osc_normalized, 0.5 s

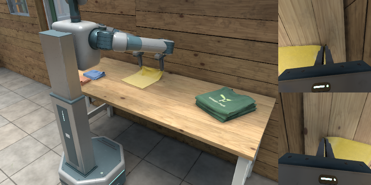R 726 -260 888, 15 -1 -99, -99 5 -15, 5. L 734 -16 875, 16 0 -99, 99 -5 16, 7. Base. Camera -887 -1212 1648, 70 53 -47, 59 -81 -3

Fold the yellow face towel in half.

[-0.330, 0.040, 0.161, -0.011, -0.183, -0.053, 0.90, -0.254, 0.036, 0.127, -0.017, -0.175, -0.059, 0.89, 0.000, 0.000, 0.000]
